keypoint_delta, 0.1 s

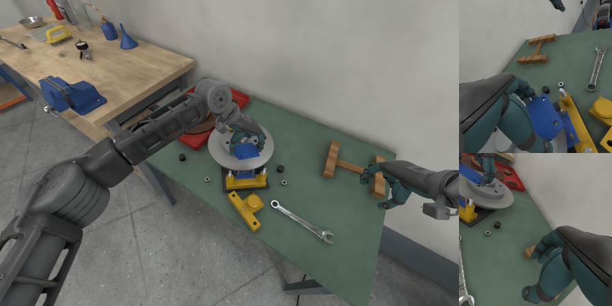R 366 434 209, 0 100 0, -9 0 100, 51, tips 15 14 124, 23 80 125, 6 80 125, -10 40 66. L 53 477 382, -6 99 -10, -96 -8 -26, 74, tips 15 -2 125, 24 -92 126, 6 -91 125, -10 -43 56. Base. Camera 623, 0 79 61, 100 0 0

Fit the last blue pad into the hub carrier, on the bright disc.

R499500500502500496501500505t500500500i500501500m500501500r500500499 L485519492530512547507492514t502472498i499516500m500514498r500501501 B500500500
